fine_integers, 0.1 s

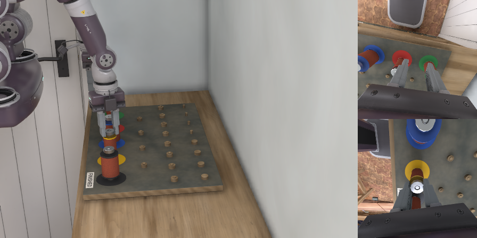R 354 -117 118, 0 0 -100, 96 29 0, 28. L 297 168 162, 0 0 -100, -1 100 0, 41. Base. Camera 428 -1650 798, 8 92 -39, 100 -10 -2
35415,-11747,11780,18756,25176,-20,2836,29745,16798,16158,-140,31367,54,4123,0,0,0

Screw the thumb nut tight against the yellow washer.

35437,-11602,11797,24780,19298,-41,1986,29746,16801,16153,-139,31368,48,4124,-6,-7,-1
